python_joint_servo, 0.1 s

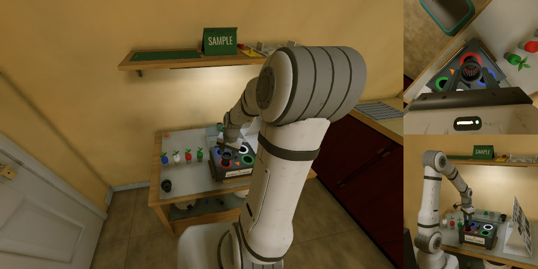R joints 5 11 128 -1 40 28, 448 -33 190, 1 -1 -100, 54 84 0, 54. Torso joints 533. Base. Camera 6 142 750, 73 -7 -68, -10 -100 0
arm.servo_j([0.083, 0.198, 2.231, -0.009, 0.698, 0.494])
arm.gripper.move(0.054)
torso.move(0.533)
base.move(0.000, 0.000, 0.000)

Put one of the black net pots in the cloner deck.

arm.servo_j([0.083, 0.249, 2.254, -0.010, 0.624, 0.496])
arm.gripper.move(0.052)
